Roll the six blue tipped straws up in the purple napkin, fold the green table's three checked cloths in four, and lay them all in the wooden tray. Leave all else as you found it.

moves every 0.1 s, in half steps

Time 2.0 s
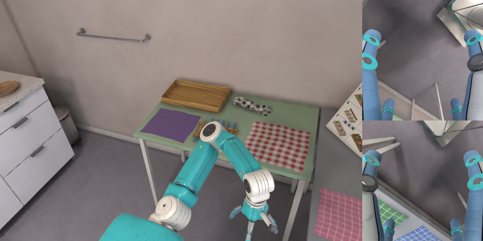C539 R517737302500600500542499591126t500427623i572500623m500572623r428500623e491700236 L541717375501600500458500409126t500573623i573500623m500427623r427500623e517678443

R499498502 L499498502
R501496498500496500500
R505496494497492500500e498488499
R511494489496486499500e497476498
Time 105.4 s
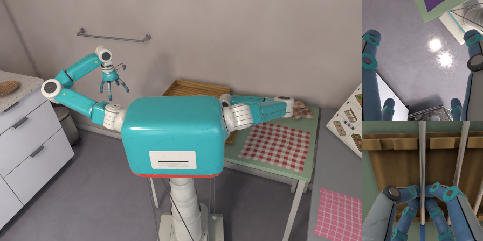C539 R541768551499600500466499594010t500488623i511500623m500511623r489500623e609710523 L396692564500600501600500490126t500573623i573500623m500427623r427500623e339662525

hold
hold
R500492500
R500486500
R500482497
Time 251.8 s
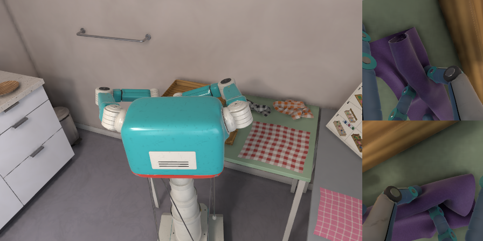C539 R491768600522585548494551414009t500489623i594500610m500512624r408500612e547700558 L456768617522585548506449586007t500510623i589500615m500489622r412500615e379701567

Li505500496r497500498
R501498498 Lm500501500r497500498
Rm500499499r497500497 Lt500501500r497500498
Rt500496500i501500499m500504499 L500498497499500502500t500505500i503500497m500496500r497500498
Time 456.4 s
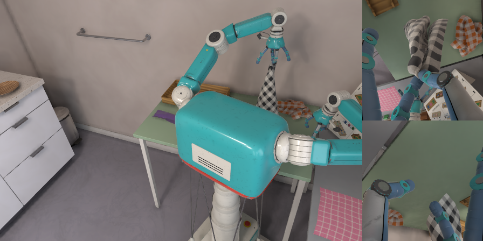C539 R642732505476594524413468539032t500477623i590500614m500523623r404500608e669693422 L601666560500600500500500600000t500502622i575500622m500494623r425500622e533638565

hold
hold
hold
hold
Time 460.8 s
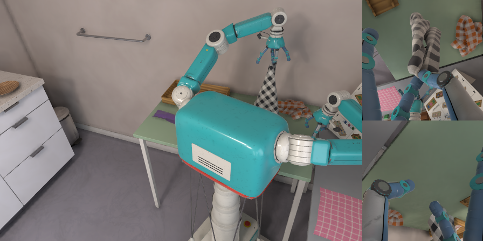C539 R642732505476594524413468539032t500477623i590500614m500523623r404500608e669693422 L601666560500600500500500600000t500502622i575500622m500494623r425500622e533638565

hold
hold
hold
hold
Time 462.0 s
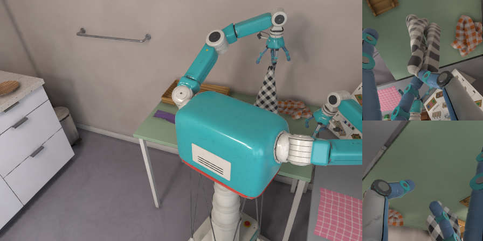C539 R642732505476594524413468539032t500477623i590500614m500523623r404500608e669693422 L601666560500600500500500600000t500502622i575500622m500494623r425500622e533638565

hold
hold
hold
hold
hold
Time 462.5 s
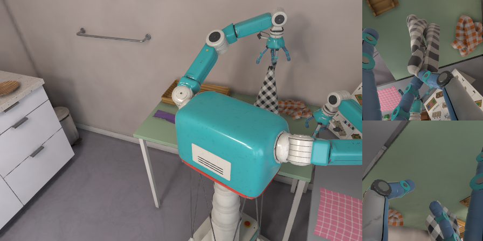C539 R642732505476594524413468539032t500477623i590500614m500523623r404500608e669693422 L601666560500600500500500600000t500502622i575500622m500494623r425500622e533638565

hold
hold
hold
hold
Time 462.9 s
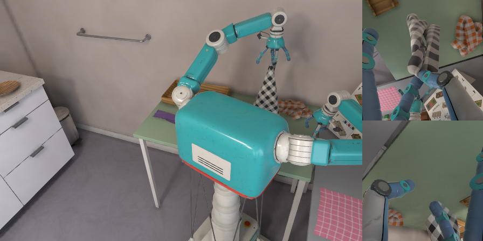C539 R642732505476594524413468539032t500477623i590500614m500523623r404500608e669693422 L601666560500600500500500600000t500502622i575500622m500494623r425500622e533638565

hold
hold
hold
hold
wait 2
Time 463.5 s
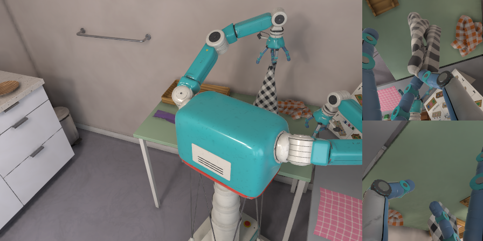C539 R642732505476594524413468539032t500477623i590500614m500523623r404500608e669693422 L601666560500600500500500600000t500502622i575500622m500494623r425500622e533638565

hold
hold
hold
hold
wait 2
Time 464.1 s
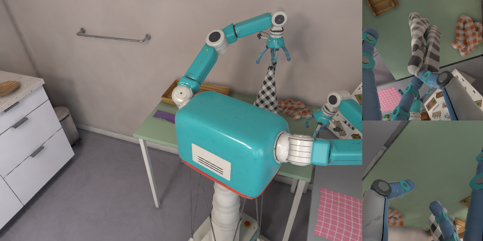C539 R642732505476594524413468539032t500477623i590500614m500523623r404500608e669693422 L601666560500600500500500600000t500502622i575500622m500494623r425500622e533638565

hold
hold
hold
hold
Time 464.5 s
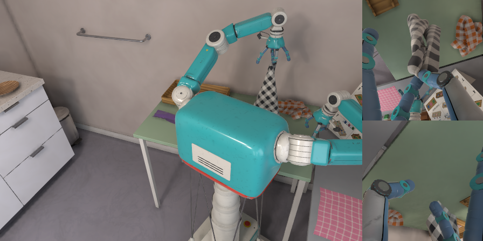C539 R642732505476594524413468539032t500477623i590500614m500523623r404500608e669693422 L601666560500600500500500600000t500502622i575500622m500494623r425500622e533638565

hold
hold
hold
hold
hold
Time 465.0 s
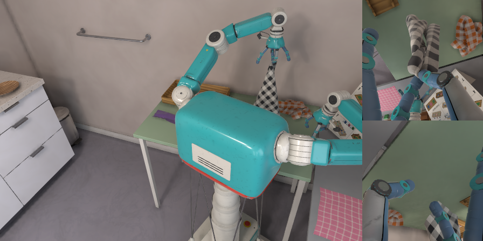C539 R642732505476594524413468539032t500477623i590500614m500523623r404500608e669693422 L601666560500600500500500600000t500502622i575500622m500494623r425500622e533638565

hold
hold
hold
hold
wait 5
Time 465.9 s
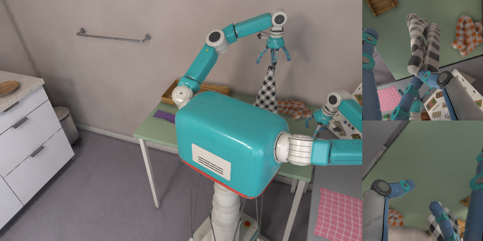C539 R642732505476594524413468539032t500477623i590500614m500523623r404500608e669693422 L601666560500600500500500600000t500502622i575500622m500494623r425500622e533638565

hold
hold
hold
hold
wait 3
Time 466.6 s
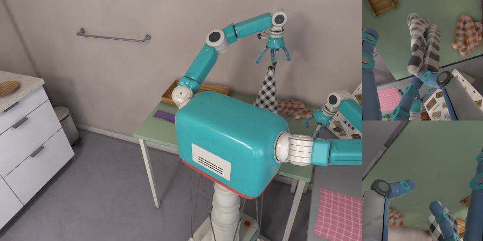C539 R642732505476594524413468539032t500477623i590500614m500523623r404500608e669693422 L601666560500600500500500600000t500502622i575500622m500494623r425500622e533638565

hold
hold
hold
hold
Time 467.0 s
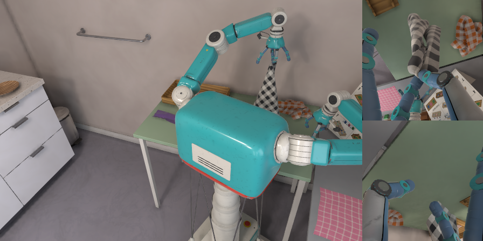C539 R642732505476594524413468539032t500477623i590500614m500523623r404500608e669693422 L601666560500600500500500600000t500502622i575500622m500494623r425500622e533638565

hold
hold
hold
R498496499499502502500t500495500m500506500 L497498498500502500500
R499496502498504506500t500491500m500509500 L497496498500504500500
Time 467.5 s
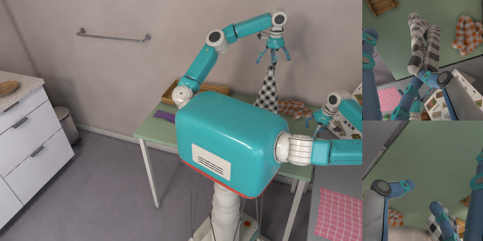C539 R642732505476594523414468539034t500476623i590500614m500524623r404500608e669693422 L601666560500600500501500600000t500502622i575500622m500494623r425500622e533638565

R498496503495506509500 L498496496500508500500
R498498503494508511500 L496496495500512500500
R499496504493512512500 L495496494500514500500
R499496504493512515500 L495496494500514500500
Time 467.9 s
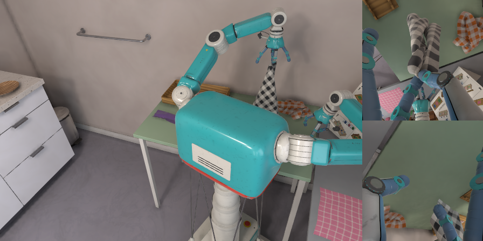C539 R641732506469593521420463546050t500468623i590500614m500531623r404500608e669694424 L601666559500600500509500600000t500502622i575500622m500494623r425500622e533638566

R498496506492512517500 L495496494500516500500
R499496504491512515500 L496496495500516500500
R499496504492512514500 L496496495500516500500
R498496506493512515500 L495496494500516500500e494490498
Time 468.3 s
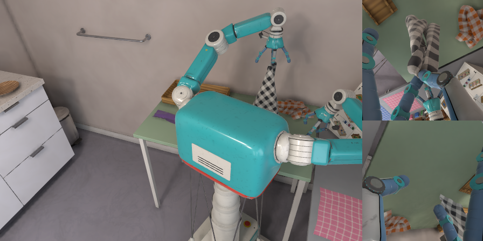C539 R641731507461590519428457554050t500468623i590500614m500532623r404500608e669695426 L600665559500600500519500598000t500502622i575500622m500494623r425500622e533638566

R498496506493512515500 L495496494500516500500e492486497
R499496504493512515500 L495494494500516500500e495490496
R498496503492512514500 L495494494500514500500
R499496504492512514500 L495496494500514500500
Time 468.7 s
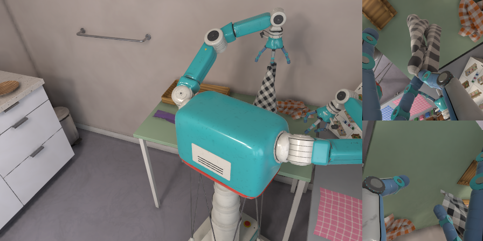C539 R641731509452586518439452563050t500468623i590500614m500532623r404500608e669697427 L600665558500600500531500595000t500502622i575500622m500494623r425500622e532636565

R498496506493512515500 L495496494500516500500
R498496506492512517500 L495496494500516500500
R499496504493512515500 L495496494500516500500
R499496504493512515500 L496496495500516500500
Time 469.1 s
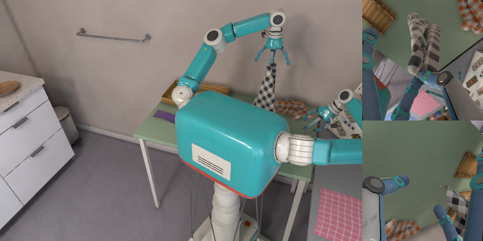C539 R641731510443580518452450572050t500468623i590500614m500532623r404500608e668699428 L599665556500600500544500590000t500502622i575500622m500494623r425500622e531637566

R498496503492512514500 L496494495500516500500
R498496503492512514500 L495496494500516500500
R499496504492512517500 L495496494501516498500
R498496506492512517500 L495496494501516498500
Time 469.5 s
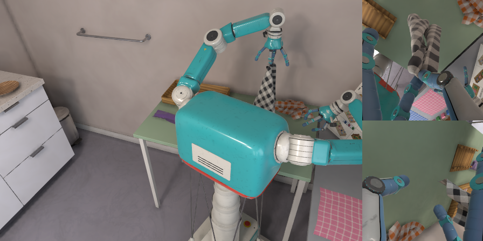C539 R640730512435574519465449579050t500468623i590500614m500532623r404500608e668700429 L598664556500600500554500584000t500502622i575500622m500494623r425500622e531637567

R496496505492512514500 L496496492500516500500e495492496
R498496503492512514500 L495496494500516500500e494488495
R499496504493512515500 L495494494500516500500e495490496
R498496506493512515500 L495496494500514500500e497494498
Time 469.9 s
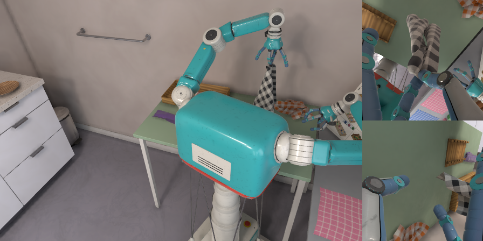C539 R640730513429567521479451584050t500468623i590500614m500532623r404500608e668702430 L597664554500600500564500577000t500502622i575500622m500494623r425500622e530635566

R497498508493512515500 L496496495500514500500e497496498
R494500508492512517500 L496496495500516500500
R494500508491512515500 L495496494500516500500
R495500509492512514500 L495496494500516500500
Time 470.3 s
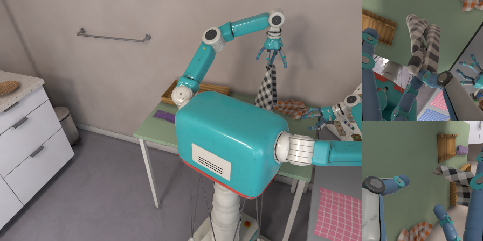C539 R639730515424560524491454588050t500468623i590500614m500532623r404500608e667705431 L597664554500600500571500570000t500502622i575500622m500494623r425500622e530635566

R494498511493512515500 L495496494500514500500
R493498509493512515500 L495496494500514500500
R494500508493512515500 L495496494500516500500
R494500511493512515500 L495498494500516500500
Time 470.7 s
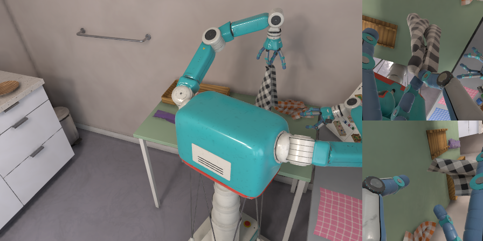C539 R638730517419552528506459591050t500468623i590500614m500532623r404500608e667707431 L596664552500600500580500560000t500502622i575500622m500494623r425500622e529635566

R494498511491512515500 L495498494500516500500
R493498509491512515500 L495496494500516500500
R494500508493512515500e498506499 L495496494500514500500
R494500508493512515500 L496496492500514500500
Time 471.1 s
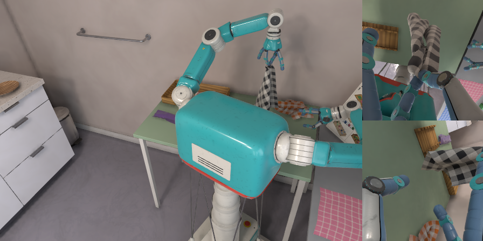C539 R637730520416543533519466592050t500468623i590500614m500532623r404500608e666709432 L595664551500600500586500550000t500502622i575500622m500494623r425500622e529636567

R495500509492512514500 L495496494501516498500
R494500511492512514500 L495498494501516498500
R493498509493512515500 L495496494500516500500
R493498509493512515500 L496496492500516500500
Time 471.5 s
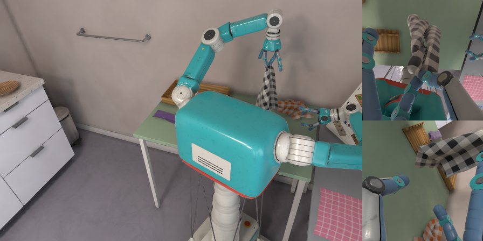C539 R636730523415536538530475592050t500468623i590500614m500532623r404500608e665712431 L594664550500600500592500540000t500502622i575500622m500494623r425500622e529636568

R493498509492512517500 L496498492500516500500
R493498509492512517500 L495498494500514500500e498496499
R495500509492512514500 L496496495500514500500
R494500508492512514500 L495494494500516500500
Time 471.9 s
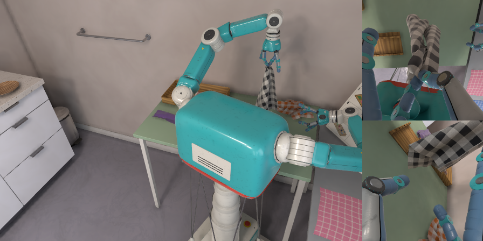C539 R635730525415528544541484590050t500468623i590500614m500532623r404500608e664714431 L594664549500600500596500529000t500502622i575500622m500494623r425500622e529636568

R493500509493514515500 L495496494500516500500
R493498509493512515500 L495498494500516500500
R494498508493510515500 L495498494500514500500
R495498506493510512500 L496496495500512500500
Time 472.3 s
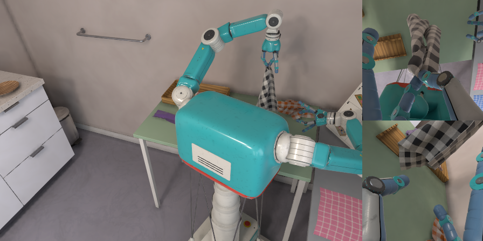C539 R634731527416521550549494587050t500468623i590500614m500532623r404500608e663717430 L593664548500600500598500519000t500501622i575500622m500494623r425500622e529636568

R495498506495508509500e492518497 L498496496500510500500
R496498505498506506500e491520498 L498498496500506500500
L497498498500504500500
hold
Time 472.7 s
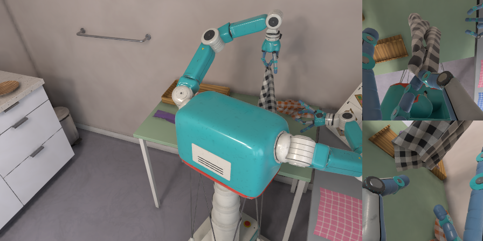C539 R634731529417518554554500584050t500468623i590500614m500532623r404500608e662720429 L593664548500600500599500512000t500501622i575500622m500494623r425500622e529637568

R498496499500500500500
hold
hold
hold
hold
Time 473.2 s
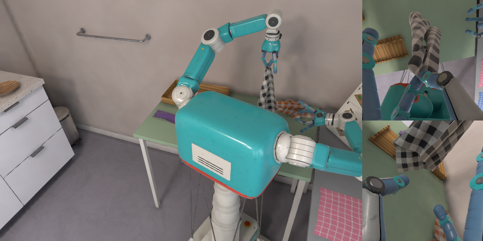C539 R633731529417518554554500584050t500468623i590500614m500532623r404500608e662720429 L593664548500600500599500512000t500501622i575500622m500494623r425500622e529637568

R495498496500502500500
R491498495502506501500
R486496495503508502500
R484496495502510504500
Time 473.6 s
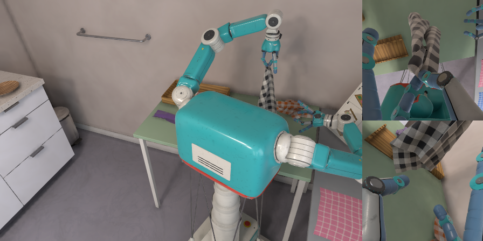C539 R632731528420516558558499581050t500468623i590500614m500532623r404500608e661721427 L593663548500600500599500512000t500501622i575500622m500494623r425500622e529637568

R481498495502512504500
R479498494505512504500
R478496493505514504500
R478496493505514504500
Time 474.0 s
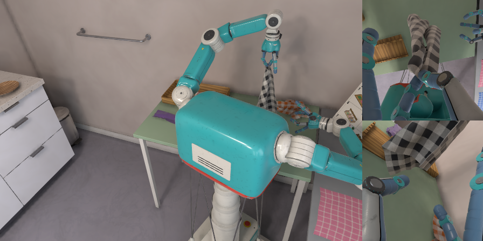C539 R627730528426512566566499575050t500468623i590500614m500532623r404500608e660724421 L593663548500600500599500512000t500501622i575500622m500494623r425500622e529637568

R478498493505514504500
R478498493505514504500
R478496493504512505500
R476496494502512504500
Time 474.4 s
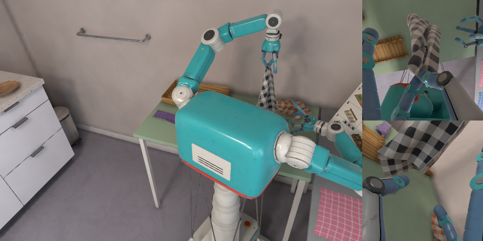C539 R623730527432507573573499568050t500468623i590500614m500532623r404500608e658727415 L593663548500600500599500512000t500501622i575500622m500494623r425500622e529637568

R476498494503514502500
R478498493505514504500
R478498493505514504500
R479496494505514504500
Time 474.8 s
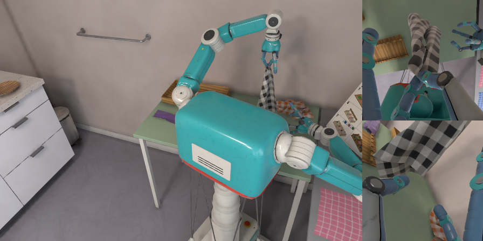C539 R619730526439504579580499561050t500468623i590500614m500532623r404500608e656729411 L593663548500600500599500512000t500501622i575500622m500493623r425500622e529637568

R479496494504512505500
R481496495502510504500
R485496496503508502500
R491498495502506501500
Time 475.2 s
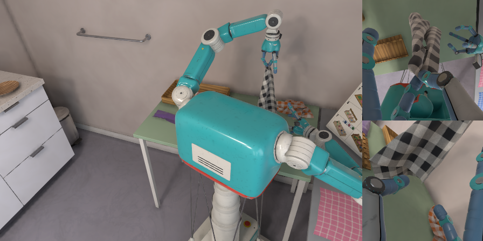C539 R615730525446501584584500554050t500468623i590500614m500532623r404500608e654730408 L593663548500600500599500512000t500501622i575500622m500493623r425500622e529637568

hold
R497496498
hold
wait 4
R496498505
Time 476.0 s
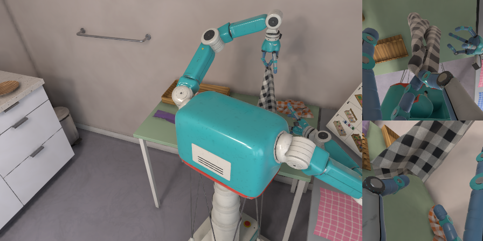C539 R615730525447500585585501553050t500468623i590500614m500532623r404500608e654730408 L593663548500600500599500512000t500501622i575500622m500493623r425500622e529637568

R494498511
R491498515
R490496520
R486496525503500500500
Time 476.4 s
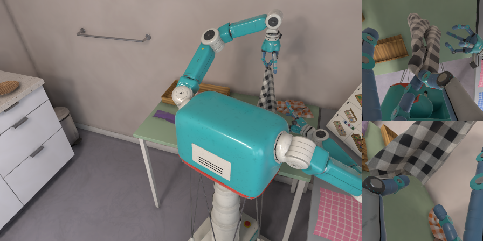C539 R613730528447500585585501553050t500468623i590500614m500532623r404500608e655730412 L593663548500600500599500512000t500501622i575500622m500493623r425500622e529637568

R485496526
R485496526
R486496527
R488496526
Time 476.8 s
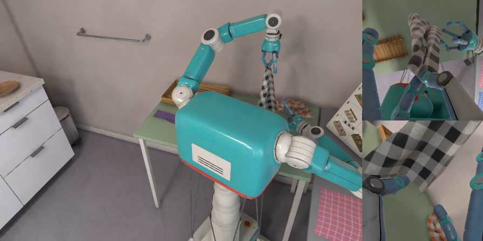C539 R610729535447499585585500553050t500468623i590500614m500532623r404500608e656731419 L593663548500600500599500512000t500501622i575500622m500493623r425500622e529637568

R487496520
R491498515
R493496512
hold
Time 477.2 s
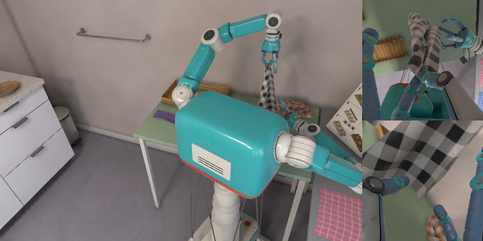C539 R608729539447499585585500553050t500468623i590500614m500532623r404500608e656730424 L593663548500600500599500512000t500501622i575500622m500493623r425500622e529637568

hold
hold
hold
R496498502t500504500i506500495m500495500
R496498505
